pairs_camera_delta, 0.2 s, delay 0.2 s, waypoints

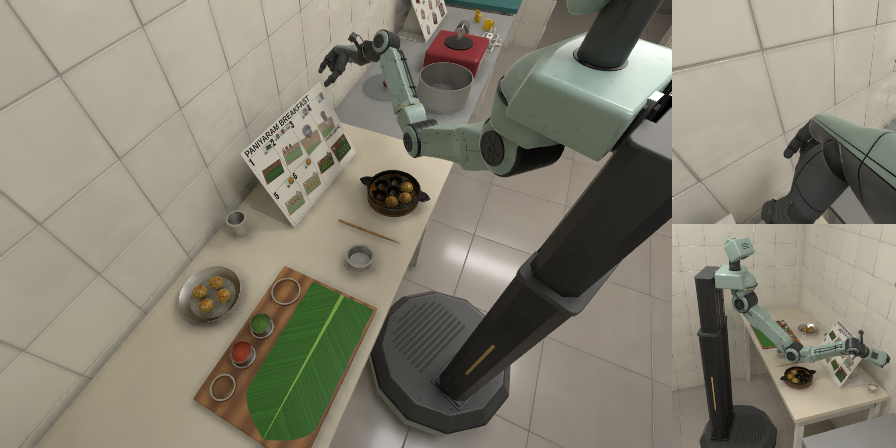R -41 -542 1289, -68 57 46, -25 -77 59, 48, tips 19 10 149, 19 101 150, 8 53 89, -14 48 80. Base. Camera 950, -4 -60 -80

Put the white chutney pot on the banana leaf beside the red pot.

position x=+11 y=+17 z=+37 rotation rx=+0.0 ry=+0.4 rz=+0.6 grip=+1 thumb thumb_x=+0 thumb_y=+0 thumb_z=+0 index index_x=+0 index_y=+0 index_z=+0 middle middle_x=+0 middle_y=+0 middle_z=-1 ring ring_x=+0 ring_y=+0 ring_z=+0 | base forward=+1 left=+0 turn_left=+0.1
